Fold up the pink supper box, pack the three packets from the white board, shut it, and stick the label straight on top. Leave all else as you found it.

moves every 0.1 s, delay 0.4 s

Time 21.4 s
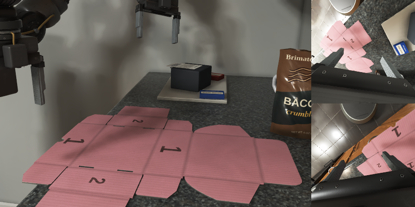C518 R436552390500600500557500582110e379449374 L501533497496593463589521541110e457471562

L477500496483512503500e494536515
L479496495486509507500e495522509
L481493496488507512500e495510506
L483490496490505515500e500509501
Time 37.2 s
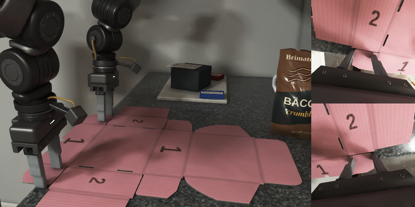C518 R450583388502600510481510402053e431481333 L466583467498600491481490402053e504480510

R502487513494500501500 L497486487506500499500
R503487516494499501500 L497486484506500499500
R503488516494499501500 L497488484505500499500e488485472
R502493513 L498493488502500499500e491490481
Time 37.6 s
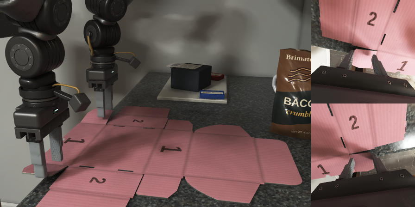C518 R450579389500600500480500402053e436476339 L466579466500600500481500402053e503475502

R501500506502500500500 L499500494498500500500
R499509496508500499500 L501509503492500502500
R498516489514500498500 L503515511486500503500
R497519486517500498500 L503518513484500503500
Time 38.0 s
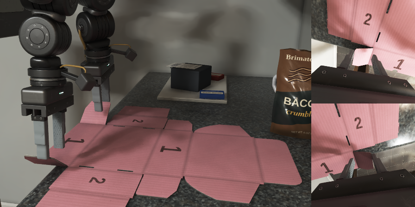C518 R451573393498599487481487403052e445470351 L465573463502599512481512403052e498467490

R498518487516500497500 L502517512485500503500
R498516491512500497500 L501516509488500502500
R499513498507500498500e485512485 L500513504492500501500
R501506507504500499500 L499507495496500501500
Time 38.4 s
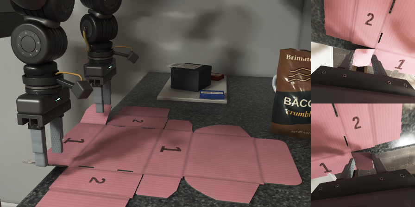C518 R450576390500600498481498402051e440473344 L466576466500600501481501402051e501470496

R502499512503500500500 L498499489497500501500
R502487514503500500500 L498487486
R502476514503501499489 L497476485497500500489
R504473521505500499500 L496473478495500500500
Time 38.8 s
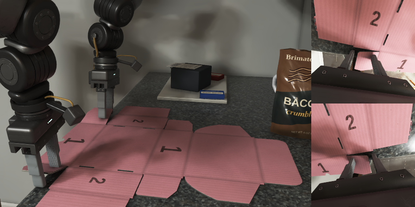C518 R450583387503599513481513403050e428480330 L466582468497599486481486403050e505480514

R505478526507500499481 L495477474493500501480e498484493
R506485528508500499500 L495484472492500502500e499492496
R506491529508500498496 L495491472491500502495e500502498
R505499529506500499500 L494500472e499507488
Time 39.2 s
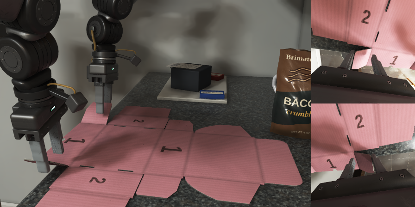C518 R451576393504598517481517403042e429478331 L465576463497598483481482403043e504477513

R505506528 L495506473e497509477
R504515524500500500500 L495514475e496513473
R504520520498500500500 L496519478501500500500
R503523514 L497523485
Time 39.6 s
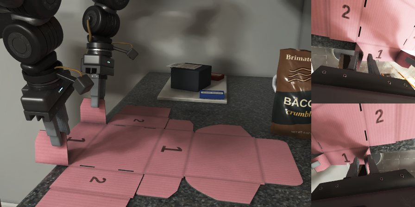C518 R453570404506596527481528406026e431476333 L463570451494596472482472406026e504473510

R502522509 L499523492
R501515504 L500515497
R500504501 L500504500
R500499500 L499503500
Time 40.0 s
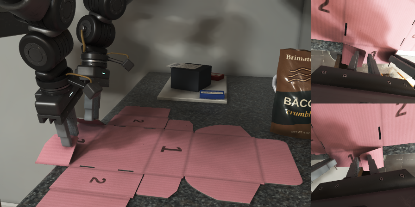C518 R455577414505596527481527406026e439481341 L461577441494596473481472406026e502478500

hold
hold
hold
hold
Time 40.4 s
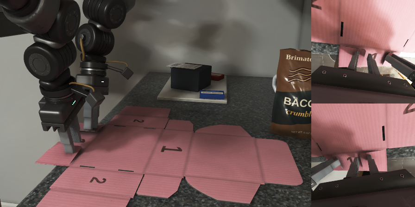C518 R456581415506596526481527406026e440485344 L460580440494596473481472406025e502483498

R498487494499500500500 L502487506502500500500
R497474487497500501524 L503474512504500499524
R496465481494500501500 L504465518506500497500
R496464476492500500500 L505464523507500497500
R500469466490500499500 L512469532508500496500
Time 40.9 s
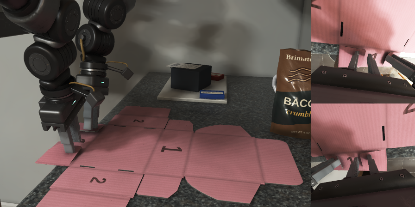C518 R456580415505596526481527406026e440484343 L460580440494596473482473406025e502481498

R505479457490500498500e484470488 L520479540509500494500e499467517
R512492446492500497500e476484478 L531492547507499494500e502481532
R517503440495500497500e470498471 L538504549504499495500e507496550
R519509437496501497500e469506470 L541510551502500496500e506506560
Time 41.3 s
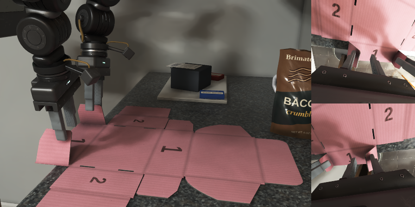C518 R454568408505598519481520404047e438472341 L462568447497598480481480404050e501469499

R521511441497501496500e472507475 L541511548502500496500
R520517449499502496500 L538516541500497496500
R519522459501504497500 L533522531498495497500
R520528469503506498500 L529528522496494499500e497538550
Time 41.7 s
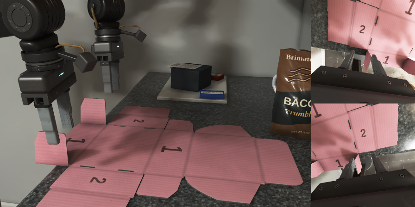C518 R459564383509599508481509402050e425466329 L476564468506599489480491402049e503461520

R520530476505507498500 L526530516495494500500
R512520488 L517520509496496500500
R504508496 L506507503
L500500499
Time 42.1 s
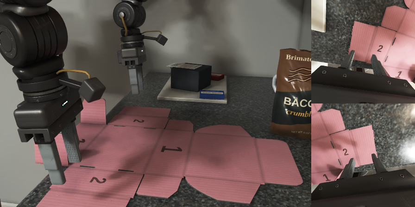C518 R466570365513599507479509403050e419470324 L490570483510599489483491402049e503467537

L498499499
hold
hold
R503508503500501499500 L502509499
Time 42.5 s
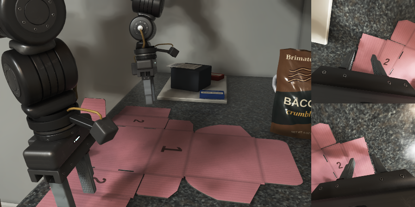C518 R472578358515598510473514405050e417477322 L498578487511598485489486402049e502477549

R504515504 L503516498
R503515503 L501515498
R502508502 L500509498
R501503504 L499504496
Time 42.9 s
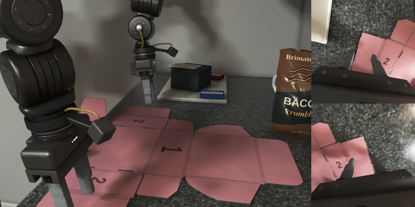C518 R471578358516598510473514405050e417477322 L497578487511598485489486402049e502477549

R501503507 L499504493
R502503510 L498503490
R502501510 L498502488
R502497508500501501500 L498497490500499501500
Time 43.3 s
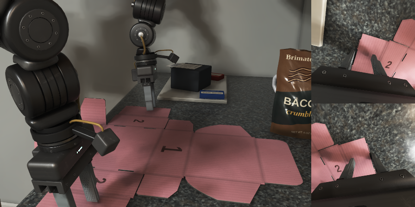C518 R473583359517598510472514405051e419481323 L498583486511598485489486402050e502481547

R502492509498501501500 L498492489501499500500
R503488510497501500500 L499488489502499499500
R502486511496501500500 L498487489503499499500
R503485513495501501500 L498485488505498499500
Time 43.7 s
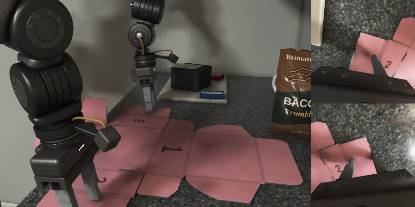C518 R473583361516598508472512405052e421481324 L498583485512599487489489401052e503481544

R503486515494501501500 L498485486506498499500
R504487517493501501500 L498485482507498498500
R505487519493501502500e524485526 L497486480507498498500
R505488522492502502500 L497487477508498498500
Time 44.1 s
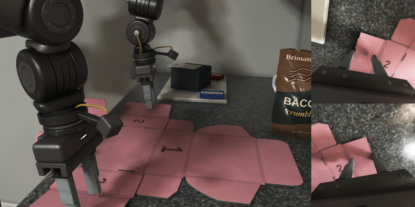C518 R473579361514599499470503405053e425477327 L498579484513599495490497401052e504477536

R506490524492502501500 L497490475508498499500
R506494525492502502500 L497493474508498499500e491490452
R506497523492502502500 L497496475507498498500e488490452
R504501516496501501500 L498500482504499498500
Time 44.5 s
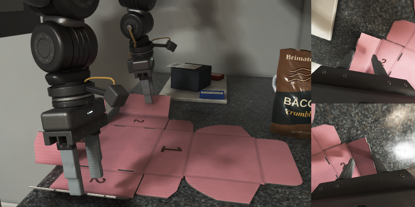C518 R474572364511598484469489406053e434471337 L497572481516598510492512401052e504470519

R502504506501500500500 L500503492499500500500
R499508492509499498500 L503509507491501502500
R496513481515498497500 L505513519485502503500
R496519477518498497500 L505519522482502503500
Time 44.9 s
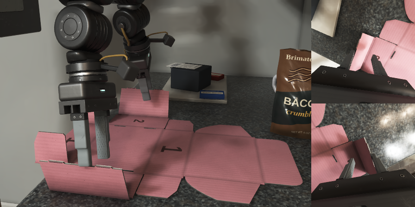C518 R476567373507595469467473410051e446466353 L495567473518595526495527404051e500465498

R496523479518498497500 L505522520481502503500
R497521484517498497500 L504520515483501503500
R499514489514498497500 L503513510486501503500
R502497494510494498500 L504496505490505502500
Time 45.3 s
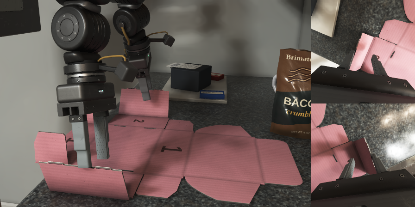C518 R475568370510596475468480408052e441467346 L496568475517597519493521402051e502465506

R506481498506491498500 L506481500494509500500
R517479507503492497500 L514480488496508498500e497484505
R530485516501496497500e517490516 L522486474498505497500
R542492523500498496500 L530492462499502496500
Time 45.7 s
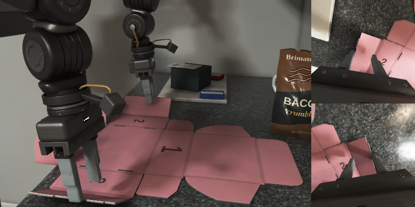C518 R473575362514599496470500405051e426474329 L498575483513599499491500400050e504471531

R547497526500500495500 L534497458499500496500
R542505525501502496500 L530505462497498497500
R532512519502503497500 L523513471496497498500
R521523513505505497500 L515522480494495499500
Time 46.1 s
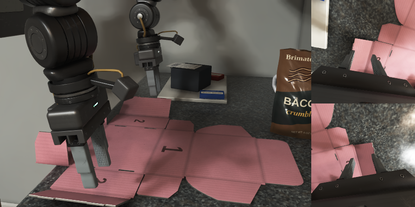C518 R480568365518598503480506402050e426470330 L503568478515598491480494402049e503467534

R513529508507507498500 L509529489493493501500
R506522503 L504522495495495501500
L502509499
L500501501
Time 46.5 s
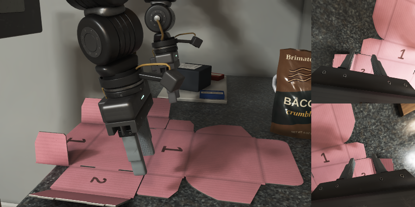C518 R498570374523597504479509403050e437473340 L515570463519597488482492402049e504470523

hold
hold
hold
hold
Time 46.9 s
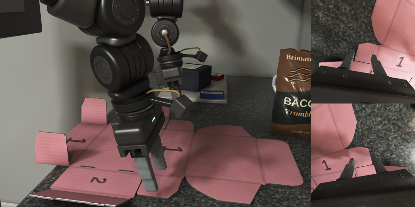C518 R501578376524597508473515405050e439481341 L518578459519597483488485402049e505477523

R500501499
hold
hold
hold
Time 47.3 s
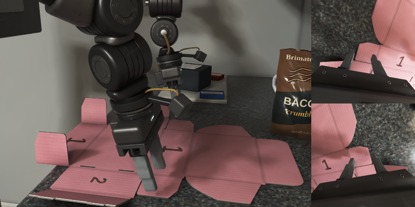C518 R501578376525597508473515405050e439481341 L518578460519597483488485402049e505478523

hold
R500509501 L501509497
R499517501 L501516495e500509492
R499516501 L500515496500501500500
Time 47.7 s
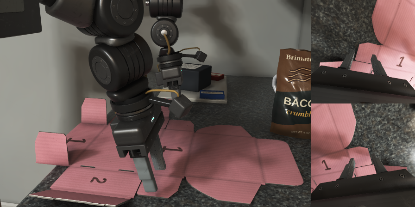C518 R501578376525597508473515405050e439481341 L518578460519597483488485402049e505477523

R500509501 L499508497
R501503504 L499503496
R502503508501500500500 L498503493499500500500
R502503510 L498503490
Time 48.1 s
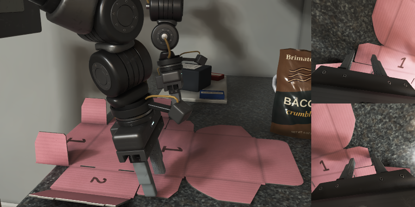C518 R501581376524597508473515405050e439483342 L518581459519597483488485402049e505480522

R502502510 L497502488
R502497508499501500500 L498497490500499500500
R502492507498501501500 L498492490502499500500
R502488509497501501500 L499488490503499500500
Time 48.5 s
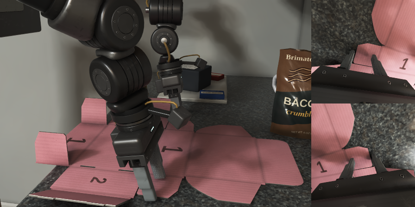C518 R501583377525597507473514405051e440484343 L518583458520597484487486402050e505480520

R502486510496501501500 L497486490503499499500
R502486513495501501500 L497485489505498498500
R503486515494502501500 L497485486506498499500
R503486516493502501500e514485525 L497486484506498499500
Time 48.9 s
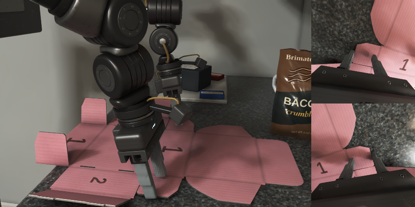C518 R501582378523597503472510405052e442483345 L518582457520597489488491401052e505479515

R504488517494502501500 L497487483505498499500
R503494513 L498493487503499499500
R501502506502500500500 L499501494499500500500
R499511496508498499500 L501510504492501502500
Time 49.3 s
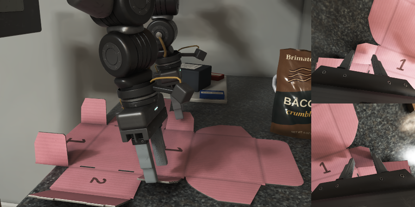C518 R502575379521597491469498405052e446478352 L517576455523597500490502401052e503474506

R497516489513497498500 L502516511487502503500
R497519487516497498500 L502519514484503504500
R497519488515496497500 L502518513485504503500
R497516493510492497500 L500516508490508501500e503512534
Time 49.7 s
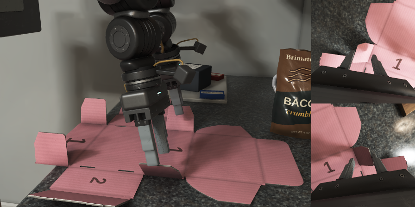C518 R502571382520597484467491406052e450474358 L517572452525597507492509401051e501471497

R496513499505489498500 L497514502495511500500
R499507507502492498500 L495506493497509500500
R501500511502496499500 L496499489497504500500
R503487513502499499500 L498487487
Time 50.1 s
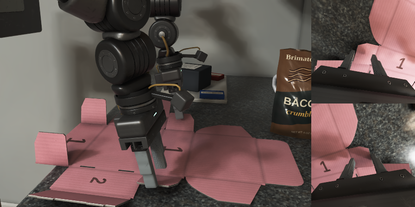C518 R501579377523597503472509404050e441480345 L518579457520597488488491401049e505477517

R503476515503499499489 L497477486497500500490
R504473522505499499500 L495473479495501501500
R505478526507498499479 L494477474493502502480
R506484528508498499500 L495484471492502502500
